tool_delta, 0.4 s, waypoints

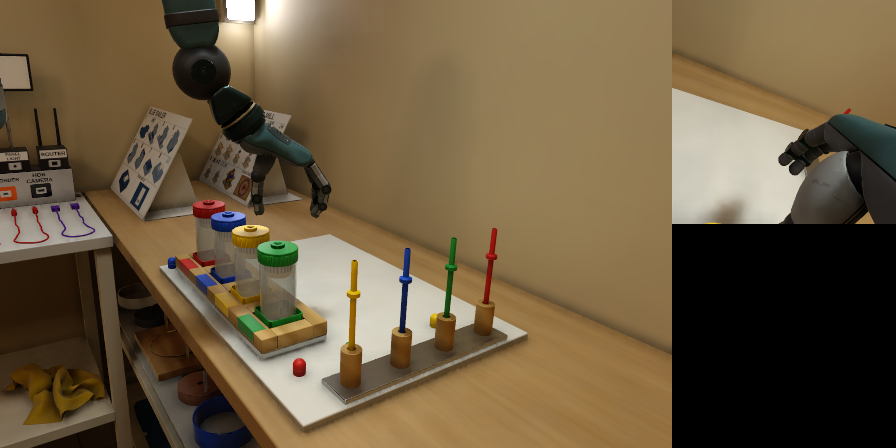R -71 217 785, -1 99 15, 99 0 11, 71, tips 14 4 124, 21 90 126, 4 90 125. Base. Camera 418, 1 30 96, 100 -2 0

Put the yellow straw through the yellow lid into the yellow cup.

R348568463498486518499t500499500i500500500m500500500 B500500500
